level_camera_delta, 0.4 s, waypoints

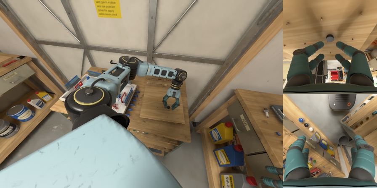R 365 314 -58, 0 100 0, -60 0 80, 112, tips 19 -66 131, 19 66 131, -19 66 131, -19 -66 131. L 193 553 354, -13 91 -40, 95 0 -30, 28, tips 19 22 131, 19 -22 131, -19 -23 131, -19 23 131. Base. Head 53 50. Camera 603, 0 77 64, 100 0 0

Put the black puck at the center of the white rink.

R500500500 L500517502472499509499t500500500i500500500m500500500r500500500 B500500500 E499500
